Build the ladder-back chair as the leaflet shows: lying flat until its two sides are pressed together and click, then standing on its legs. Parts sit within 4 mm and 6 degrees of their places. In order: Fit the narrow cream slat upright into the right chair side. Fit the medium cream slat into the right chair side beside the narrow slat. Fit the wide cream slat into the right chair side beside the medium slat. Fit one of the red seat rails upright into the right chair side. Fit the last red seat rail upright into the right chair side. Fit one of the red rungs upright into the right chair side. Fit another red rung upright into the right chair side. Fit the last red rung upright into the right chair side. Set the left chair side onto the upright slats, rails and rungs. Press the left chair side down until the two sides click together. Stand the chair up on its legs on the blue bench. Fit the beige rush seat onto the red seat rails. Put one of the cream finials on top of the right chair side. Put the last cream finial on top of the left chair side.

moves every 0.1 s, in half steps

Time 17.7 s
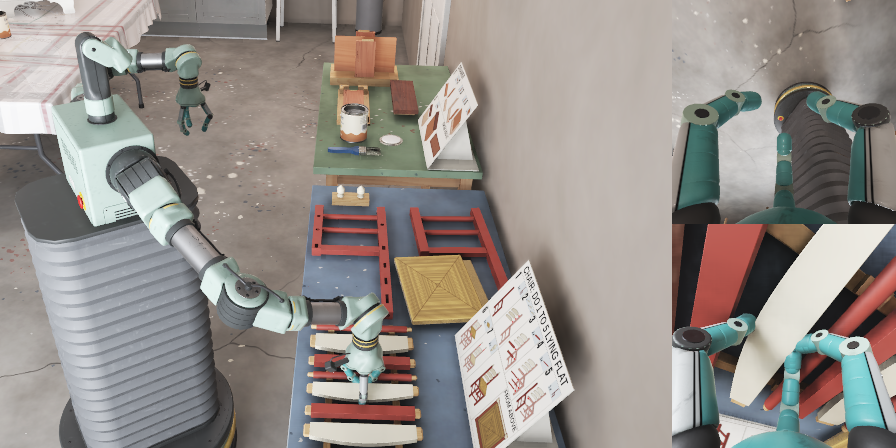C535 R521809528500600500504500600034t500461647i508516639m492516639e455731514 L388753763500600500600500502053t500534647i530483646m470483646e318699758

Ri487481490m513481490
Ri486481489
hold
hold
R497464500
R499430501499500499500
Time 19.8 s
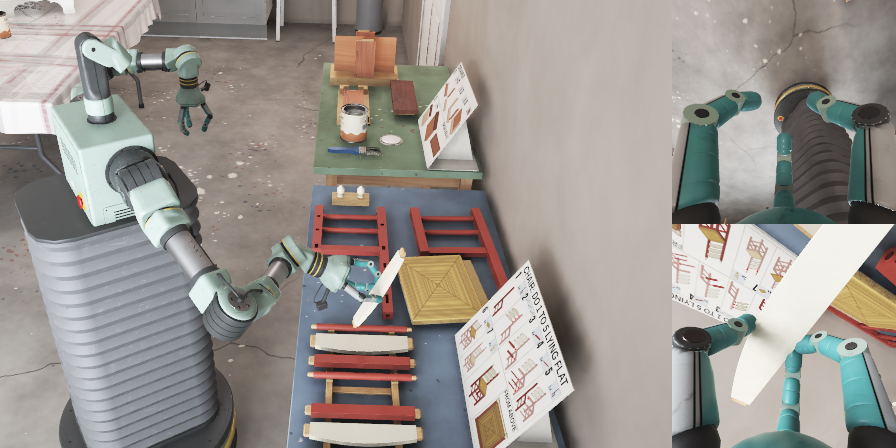C535 R531770577592539497503500600033t500462647i507516639m493516639e448737512 L388753763500600501600500501053t500534647i530483646m470483646e318699758

R503500651499500465500
R503500654499500465500e513618647
R503500654501500466500e515592649
R505500653501500466500e516572650
R506502652499500467500e513556650
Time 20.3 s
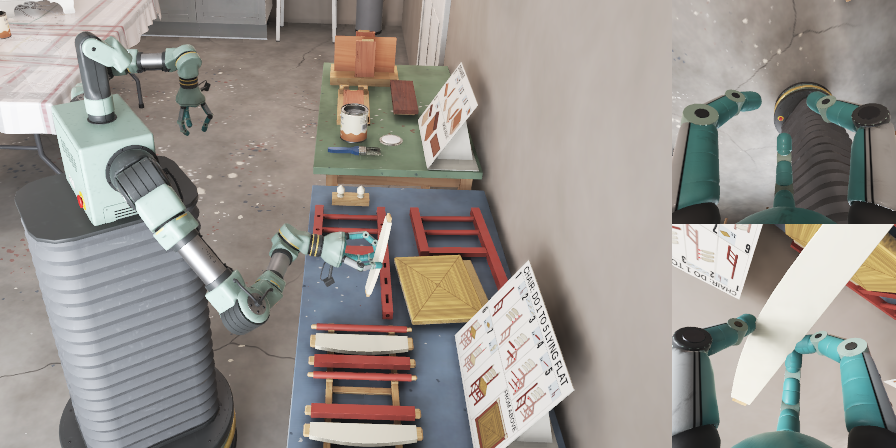C535 R533770611599515496504500600033t500462647i507516639m493516639e451763544 L388753763500600500600500502053t500534647i530483646m470483646e318698758

R509504646499502470500e512540652
R513504639499504476500
R522508625500510483500
R530512613500516492500
R537514603500520497500
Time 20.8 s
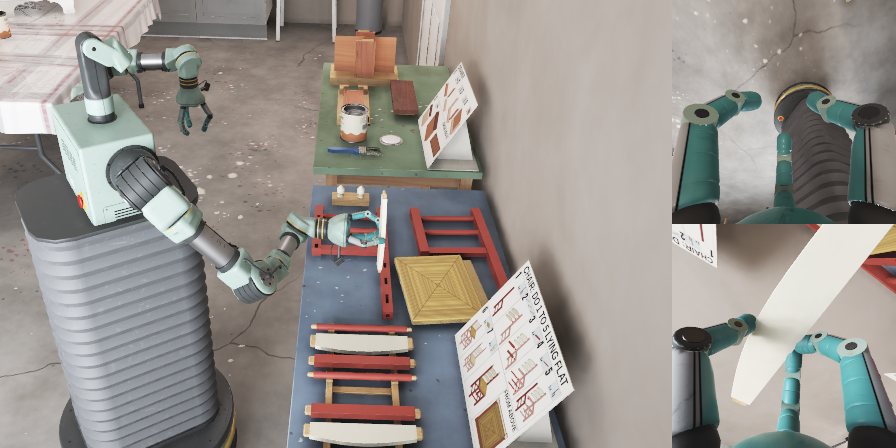C535 R539772640599500489511500599033t500462647i507516639m493516639e454769578 L388753763500600500600500502053t500534647i530483646m470483646e317699758

R537514594501520501500
R525508564501514501500
R512504530
hold
R500498494
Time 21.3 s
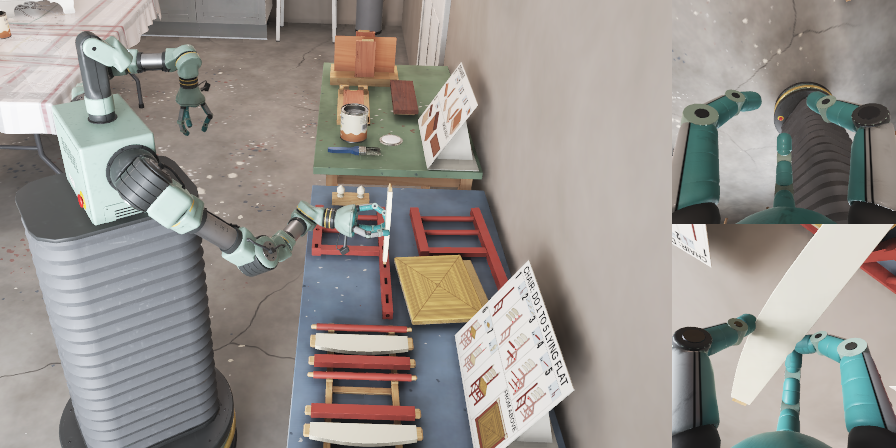C535 R543774651598500481519500598033t500462647i507516639m493516639e454765599 L388753763500600500600500501053t500534647i530483646m470483646e317699758

hold
hold
hold
R500498497
R500498494
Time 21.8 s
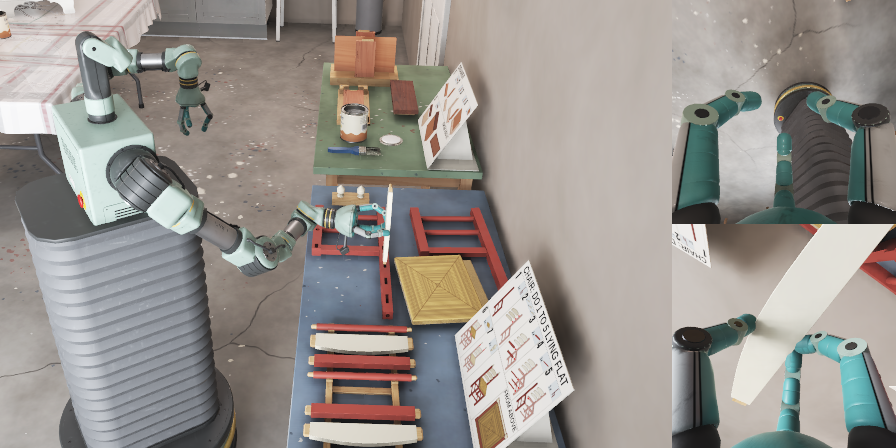C535 R543774651598500481519500598033t500462647i507516639m493516639e454765599 L388753763500600500600500502053t500534647i530483646m470483646e317699758

hold
hold
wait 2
R500498497
R500502497500498500500
R500504497500496500500
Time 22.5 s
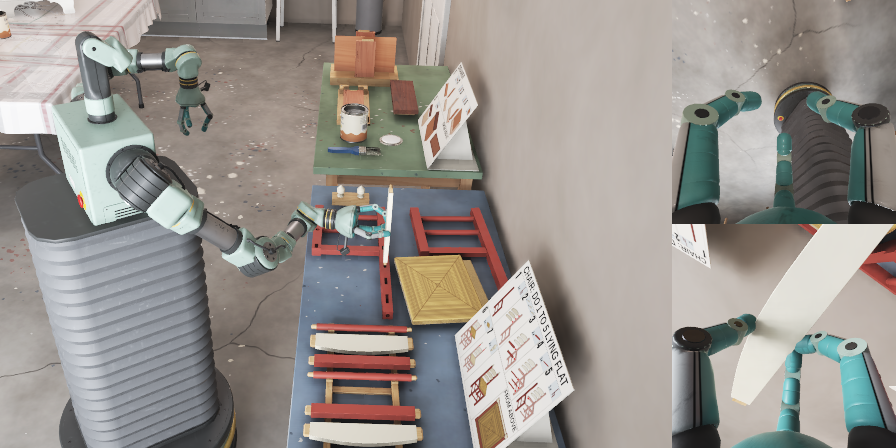C535 R543775651598500482518500598033t500462647i507516639m493516639e454765599 L388753763500600500600500502053t500534647i530483646m470483646e317699758

R502506496501496499500
R500506497503496500500
R500508497
R499510496
R499510496
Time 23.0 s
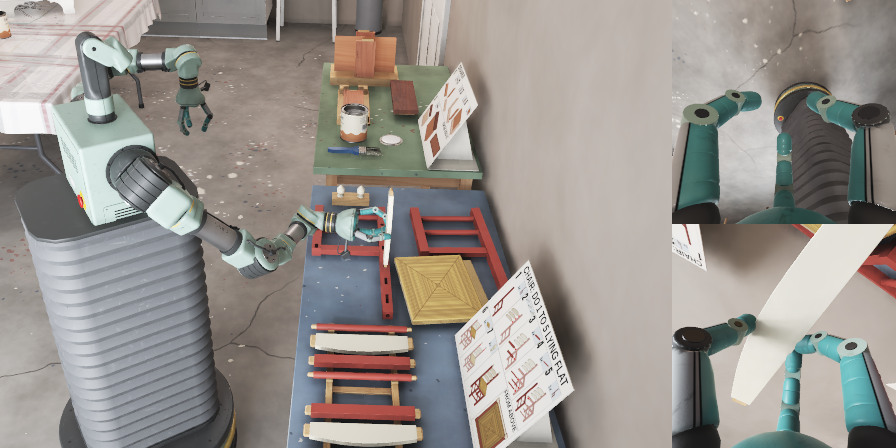C535 R544777650599500484516499599033t500462647i507516639m493516639e454766598 L388753763500600500600500501053t500534647i530483646m470483646e317699758

R497510497
R499510499
R499510499500500500500
R500510497
R500506497
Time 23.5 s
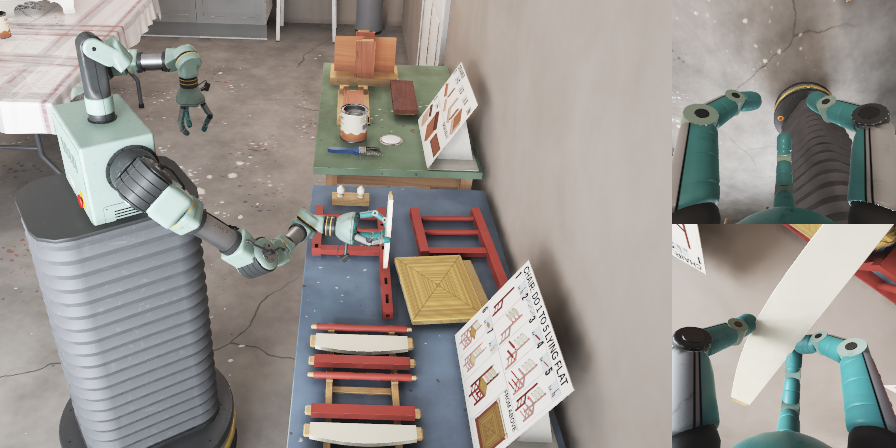C535 R544780650599500484516499599033t500462647i507516639m493516639e453766598 L388753763500600500600500502053t500534647i530483646m470483646e317699758

hold
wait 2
Ri487483489m513483489
Rt500527491i495487495m505487495
Rt500509498i512497504m488497504
Rt500496500i527506507m473506507
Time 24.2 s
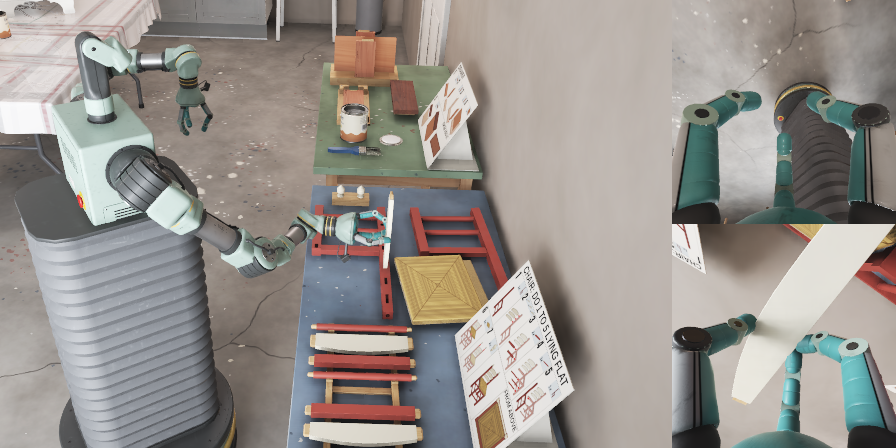C535 R544780650599500484516499599037t500461647i510518641m490518641e453766599 L388753763500600500600500502053t500534647i530483646m470483646e318699758

Rt500494500i531508507m469507507
Ri529508504m471508504
Ri515502501m484503501
Ri504499500m497499500
R493498498t500501500i498497500m503497500
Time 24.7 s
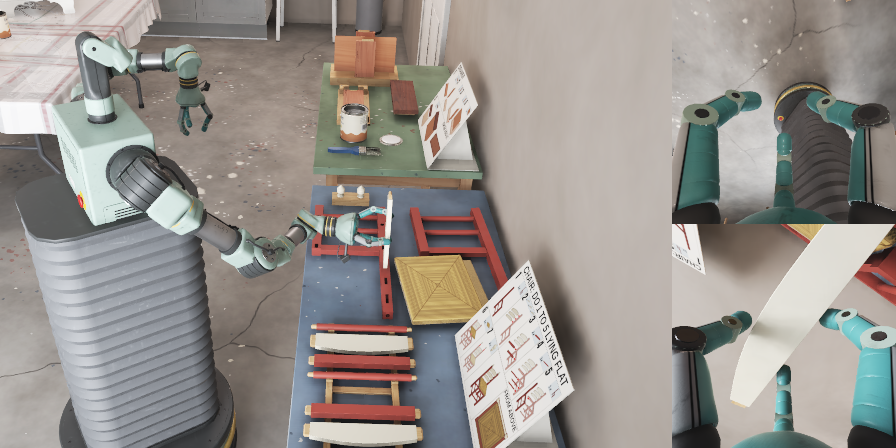C535 R544780650599500484516499599077t500456647i541523647m459523647e453766599 L388753763500600500600500502053t500534647i530483646m470483646e317699758

R473498501t500501500i496498500
R449498502t500495500i502502500m498502500e483518491
R438498490501500504500
R443498466501500510500
R460500423502498523500
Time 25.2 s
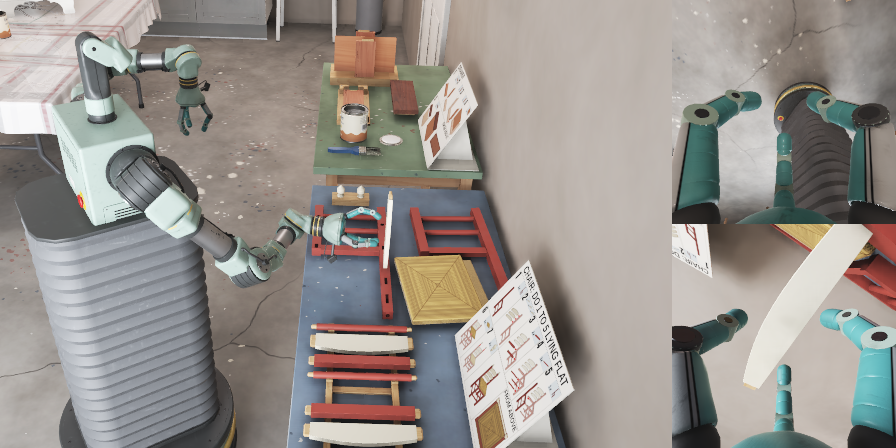C535 R533781648599505484516499599081t500451647i542524647m458524647e449771594 L387753763500600500600500502053t500534647i530483646m470483646e317699758

R476502379502498534500
R487502353503498541500e497512357
R491502346503498544500e498500358 L500496497500500500500
R493500347503498544500e499488363
R493502347503496544500 L499498499
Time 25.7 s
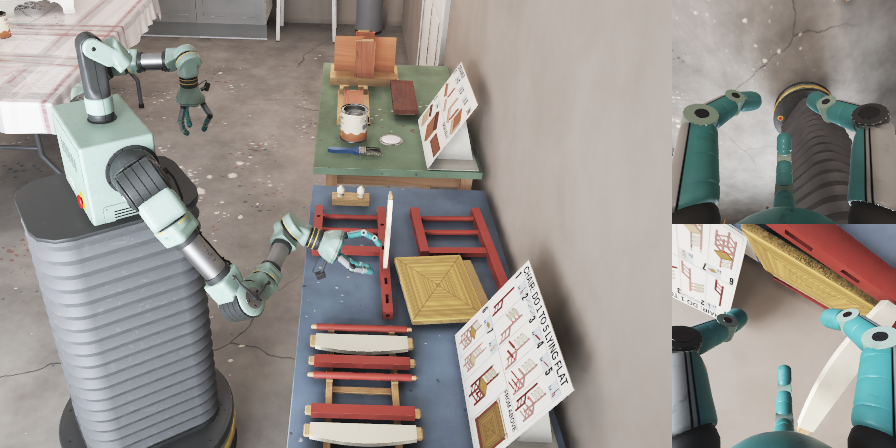C535 R530783617593536487514501599082t500451647i542525647m458525647e447773564 L388753763500600500600500502053t500534647i530483646m470483646e318698758

R494502348505496543500
R493502347505498543500
R493502347503498544500
R493504347503498544500e499428371
R494506346503498544500
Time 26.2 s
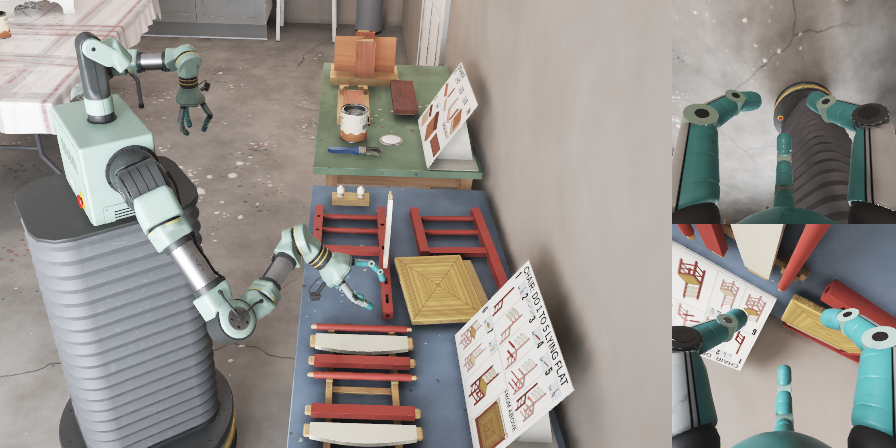C535 R527785583576564490511502599082t500451647i542525647m458525647e445764534 L388753763500600500600500502053t500534647i530483646m470483646e318699758

R494506346503498544500
R493504347502498545500
R493504347503498547500
R494504348504498545500e491380412
R494504348504498545500e491386429
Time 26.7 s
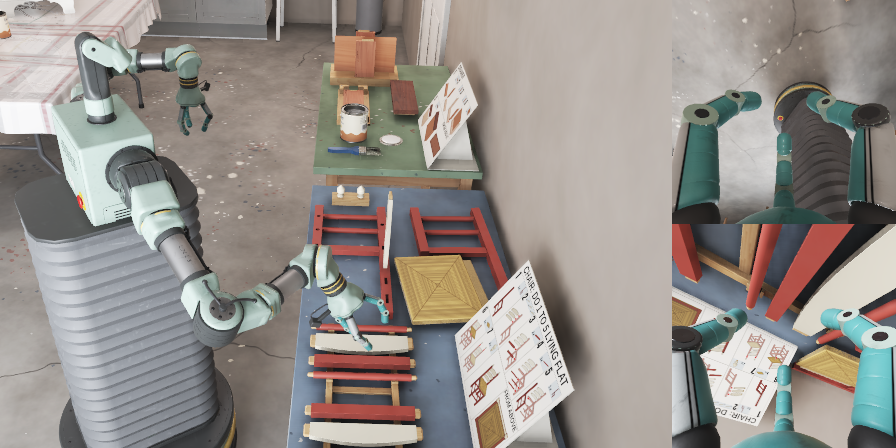C535 R525787550551586494508502600082t500451647i542525647m458525647e443738508 L388753763500600500600500502053t500534647i530483646m470483646e318699758

R493504350504496545500e494404450
R494502348503496544500e501422469
R494504348503498544500e509444486
R493504350503498544500e521462502
R492506361503498541500e532482516
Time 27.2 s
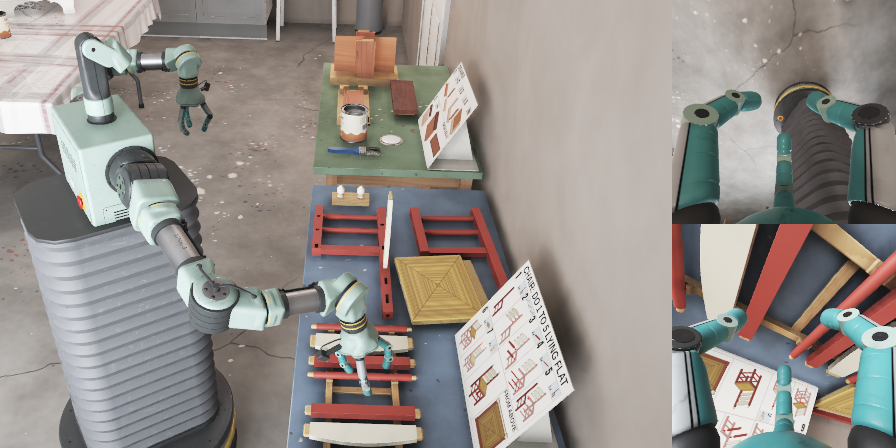C535 R523789517520598498505501600082t500451647i542525647m458525647e443722501 L388753763500600500600500502053t500534647i530483646m470483646e318699758

R493504374502498537500e540504531
R494510392501498530500e544530544
R494526421501498524500
R493538452501498516500
R493530479
